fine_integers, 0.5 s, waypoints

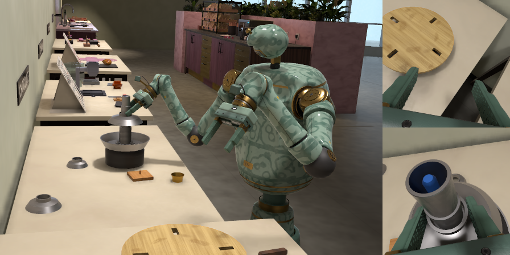R 461 -507 240, 79 -7 -61, -10 -99 -1, 56. L 551 375 348, 69 15 -71, 21 -98 0, 78. Base. Camera 1249 1429 708, -49 -84 -24, -87 49 5
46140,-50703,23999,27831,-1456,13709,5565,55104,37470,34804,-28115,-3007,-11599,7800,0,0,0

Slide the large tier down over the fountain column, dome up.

46116,-50708,22868,27822,-1454,13714,4703,55094,37497,34804,-28116,-3008,-11602,7800,0,-1,0
